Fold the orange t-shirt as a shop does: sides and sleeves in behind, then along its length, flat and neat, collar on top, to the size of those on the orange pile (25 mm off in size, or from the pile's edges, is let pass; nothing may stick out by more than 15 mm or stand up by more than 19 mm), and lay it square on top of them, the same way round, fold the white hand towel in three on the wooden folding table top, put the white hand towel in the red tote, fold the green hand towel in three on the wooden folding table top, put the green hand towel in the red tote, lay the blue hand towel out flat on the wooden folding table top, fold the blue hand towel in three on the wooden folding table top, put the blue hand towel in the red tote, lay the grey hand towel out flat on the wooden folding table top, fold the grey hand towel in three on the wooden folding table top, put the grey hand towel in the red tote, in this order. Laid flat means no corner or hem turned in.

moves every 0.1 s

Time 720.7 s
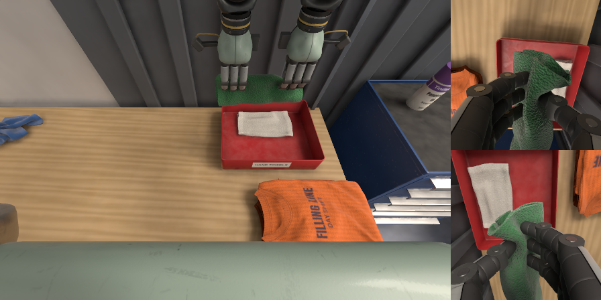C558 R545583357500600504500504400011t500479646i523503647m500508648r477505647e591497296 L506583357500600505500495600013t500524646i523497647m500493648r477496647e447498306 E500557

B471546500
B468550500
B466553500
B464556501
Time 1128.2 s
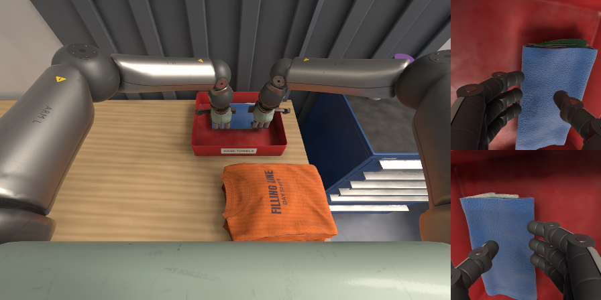C558 R536648382499593537501537407036t500458645i523511647m500511647r477511647e591551315 L496648382500593537500463593037t500543645i523489647m500488647r477489647e437552322 E500557

R499488503 L500488503499500500500
R500488503499500499500 L500488502
R500488503499500499500 L499487502499500500500
R499488502499500500500 L499488502
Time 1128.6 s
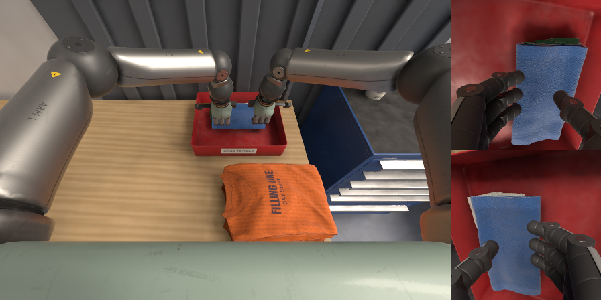C558 R536644384500593536501536407036t500458645i523511647m500511647r477511647e590549316 L496643383500593536500464593037t500543645i523489647m500488647r477489647e437549322 E500557

R500488502499500500500 L499488503499500500500
R500488502499500500500 L499489502499500500500
R499490502 L500490502
R499492501 L500492501
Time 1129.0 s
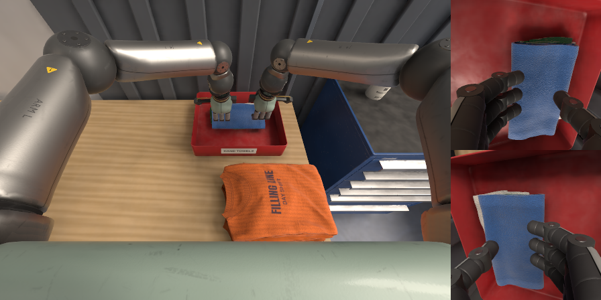C558 R536639385500594534501534406036t500458645i523511647m500511647r477511647e590546316 L497639385500594535500465594037t500543645i523489647m500488647r477489647e438547322 E500557

L499495500
R500498499
L499499499499500500500
hold
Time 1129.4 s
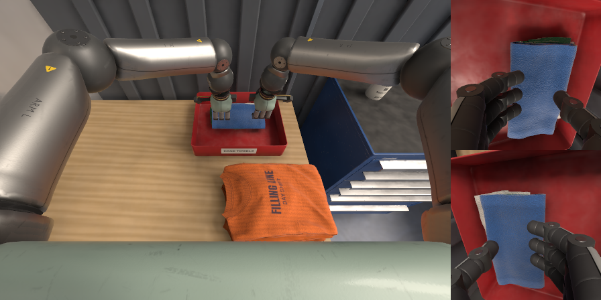C558 R536639385500594534501534406036t500458645i523511647m500511647r477511647e590546316 L496639385500594534500466594037t500543645i523489647m500488647r477489647e438546322 E500557

hold
R502494491498500500500t500514500i500516500m500515500r500515500 L492495491499500500500t500485500i500485500m500485500r500485500
R505489483496500500500 L484489482497500500500
R507485477495500500500 L479485476495500500500
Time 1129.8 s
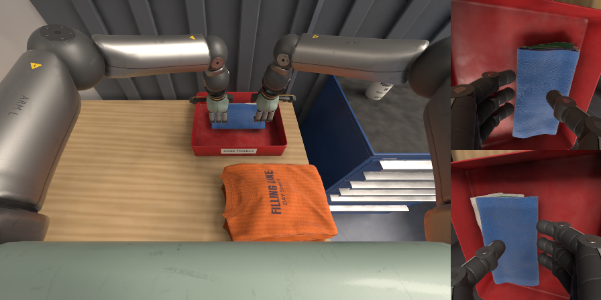C558 R538636380500595531501531405038t500468645i523523647m500523647r477523647e592544315 L492636380500595531500469595038t500532645i523477647m500477647r477477647e434544322 E500557

R508484474494500500500i500505500 L476485473494500500500t500494500
R510484472493500500500 L474485472493499500500
R511486470492500500500 L472486470492500500500e472487493
R510489468493500500500e510487493 L471488470493500500500e472481491
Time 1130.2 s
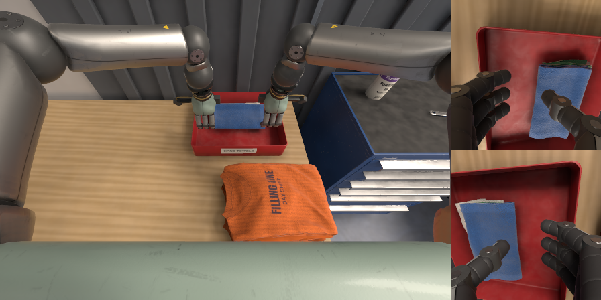C558 R542630368499598521501521402038t500471645i523526647m500526647r477526647e598540312 L481630368500598521500479598037t500528645i523474647m500473647r477474647e421539319 E500557

R509491466494500499500e510482492 L470491468494500500500e473477489
R508493465494500499500e510483492 L470494467494500500500e474480488
R509496463494500500500e510484491 L470497466494500500500e472489487
R509498463495500500500e512489490 L470498467495500500500e470496486
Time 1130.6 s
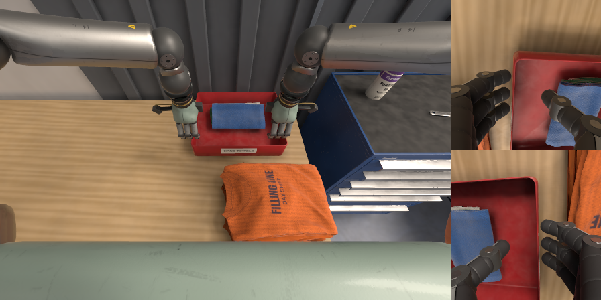C558 R546628353500599513501513401038t500471645i523526647m500526647r477526647e604533307 L468628354500599513499487599037t500528645i523474647m500473647r477474647e408531314 E500557

R509498464495500500500e513496491 L470499467495500500500e470500485
R509498463494500500500e512496491 L470498467494500500500e471500484
R508498463494500500500e510490490 L470498467494500500500e473500484
R508498465495500500500e509491491 L472498469495500500500e477492482
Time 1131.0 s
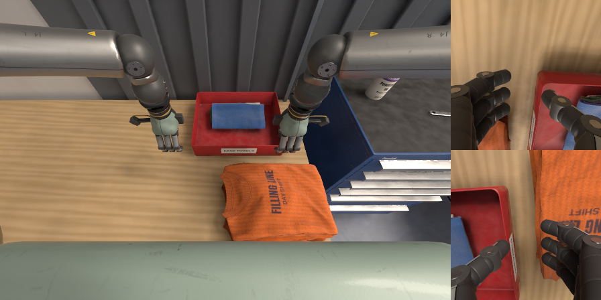C558 R550627337500600505501505400038t500471645i523526647m500526647r477526647e610529302 L455628340500600506499494600037t500528645i523474647m500473647r477474647e394531307 E500557

R508498468495500500500e510496491 L474498471495500500500e481490483
R507499472496500500500 L477498475496500500500e482494484
R506499477497500500500 L482499479497500500500e484500487
R503499486 L490499488
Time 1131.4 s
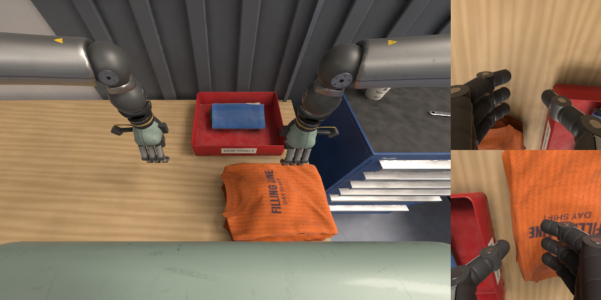C558 R552627327500600501501501400038t500471645i523526647m500526647r477526647e615528299 L446627331501600501499499600037t500528645i523474647m500473647r477474647e385528299 E500557

hold
R500499499499500500500
hold
hold
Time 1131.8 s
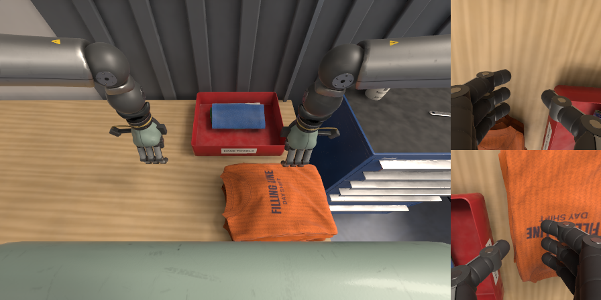C558 R553627326500600499500499400038t500471645i523526647m500526647r477526647e615528298 L445627330500600501499499600037t500528645i523474647m500473647r477474647e384528298 E500557

R500499499
hold
hold
L501500499
hold
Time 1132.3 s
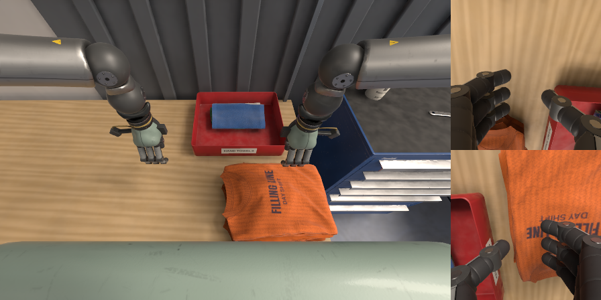C558 R553627326500600499501499400038t500471645i523526647m500526647r477526647e615528298 L446628330500600501499499600037t500528645i523474647m500473647r477474647e385528299 E500557

hold
hold
B500501500
B500504500
B499509500
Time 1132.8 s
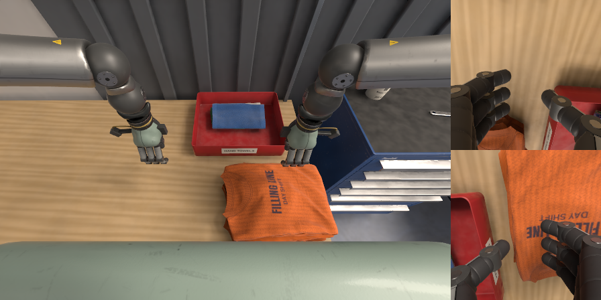C558 R552627326499600499501500400038t500471645i523526647m500526647r477526647e615528298 L445627330500600501499499600037t500528645i523474647m500473647r477474647e384528299 E500557

B499513500
B499518500
B499523500
B498527500
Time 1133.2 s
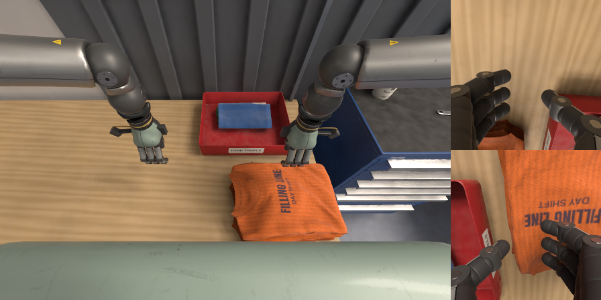C558 R552627326499600500501500400038t500471645i523526647m500526647r477526647e616528298 L445628330500600501499499600037t500528645i523474647m500473647r477474647e386528299 E500557

B498530500
B498534500
L499499498 B498539500
B497543500
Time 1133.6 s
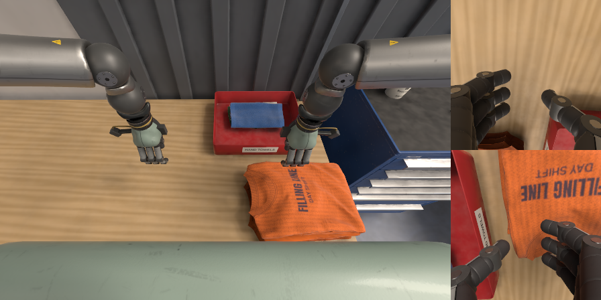C558 R552627326499600499501499400038t500471645i523526647m500526647r477526647e617528298 L445627330500600501499499600037t500528645i523474647m500473647r477474647e386528299 E500557

R498499499 B497546500
B497550500
B497553500
B496556500
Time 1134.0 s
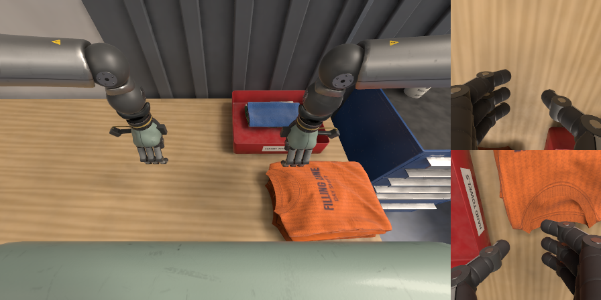C558 R553627326500600499501500400038t500471645i523526647m500526647r477526647e618528298 L445627330500600501499499600037t500528645i523474647m500473647r477474647e387528299 E500557

B496559500
B496562500
B496564500
B496566500
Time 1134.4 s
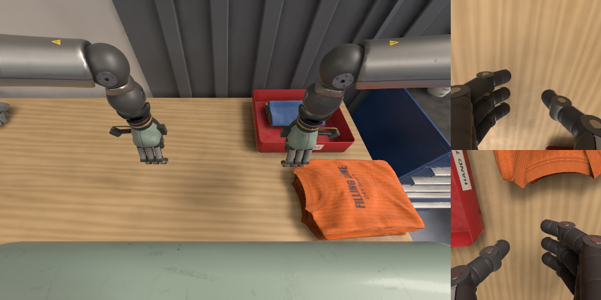C558 R553627326500600500501500400038t500471645i523526647m500526647r477526647e618528298 L445627330500600501499499600037t500528645i523474647m500473647r477474647e388528299 E500557

B496568500
B496570500
B496572500
B495573500
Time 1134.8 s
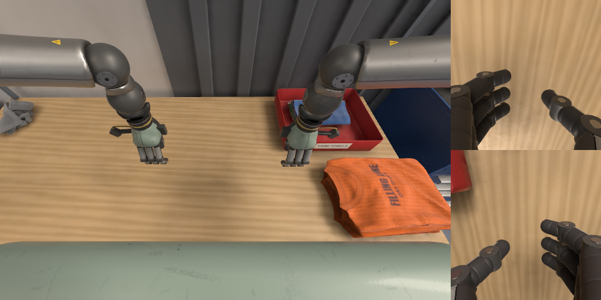C558 R553627326500600499501499400038t500471645i523526647m500526647r477526647e619528298 L445627330500600501499499600037t500528645i523474647m500473647r477474647e388528299 E500557

B495574500
B495574500
B496574500
B495574500
